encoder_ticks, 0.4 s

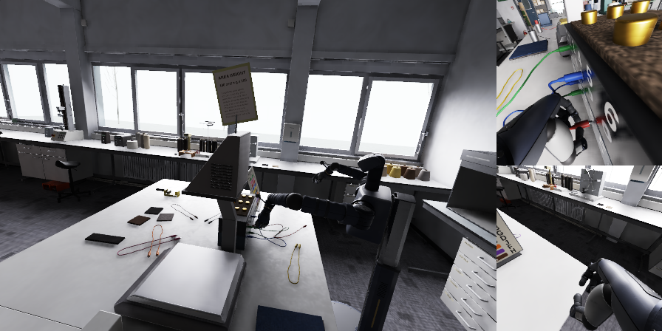R joints 137 88 -115 131 -108 83 -78, 458 -360 223, 31 37 -88, 64 -76 -10, 7, tips 18 32 107, 18 63 108, 7 44 74, -10 40 66, -22 39 60. L joints 97 24 -118 74 -106 95 -3, 641 276 34, 43 13 -89, 45 -89 8, 1, tips 17 -34 106, 18 -56 108, 6 -45 63, -10 -43 57, -22 -41 52. Torso joints 721. Base. Camera 58 1349 761, 51 -82 -25, -84 -54 7
3611,3048,739,3533,818,2997,1166,7,18,32,107,18,63,108,7,44,74,-10,40,66,-22,39,60,3154,2325,706,2892,842,3132,2010,1,17,-34,106,18,-56,108,6,-45,63,-10,-43,57,-22,-41,52,721,0,0,2048

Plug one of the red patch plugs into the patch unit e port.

3609,3044,737,3530,817,2994,1167,7,18,32,107,18,64,108,7,44,74,-10,40,66,-21,39,60,3147,2313,706,2851,840,3122,1983,0,20,-53,96,22,-39,96,6,-45,62,-11,-43,56,-21,-41,51,721,0,0,2048
